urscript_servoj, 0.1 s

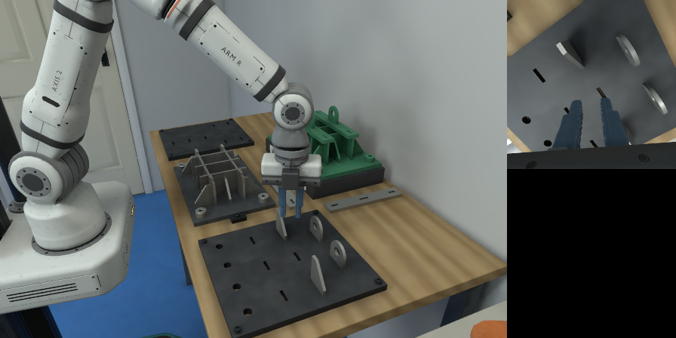R joints 17 23 110 1 46 -87, 526 -139 102, 0 1 -100, 94 -35 0, 20. Torso joints 484. Base. Camera 337 -709 527, 17 86 -48, 98 -22 -3
servoj([0.2934, 0.4024, 1.9280, 0.0088, 0.8096, -1.5176])
rq_move(210)
set_torso([0.484])
set_base([0.000, 0.000, 0.0000])

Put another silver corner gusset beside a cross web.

servoj([0.3801, 0.4545, 1.8509, 0.0001, 0.8305, -1.8250])
